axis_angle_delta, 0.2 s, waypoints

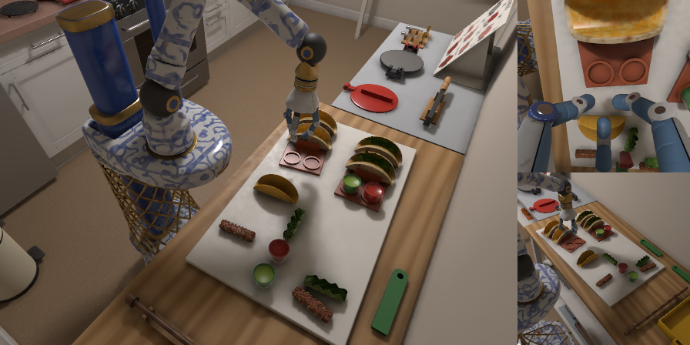R 407 177 130, 2 -14 -99, 94 -35 7, 25, tips 0 -20 147, 18 10 146, -18 10 147. Base. Camera 715 -507 785, -36 56 -74, 84 55 1

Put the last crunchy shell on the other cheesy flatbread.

position: 0.7 -5.8 -0.5; rotation: -0.38 -0.24 -0.89 1.1; gripper: 2.5; thumb: 0.0 0.0 0.0; index: 0.0 0.0 0.0; middle: 0.0 0.0 0.1
base: 0.0 0.0 0.0
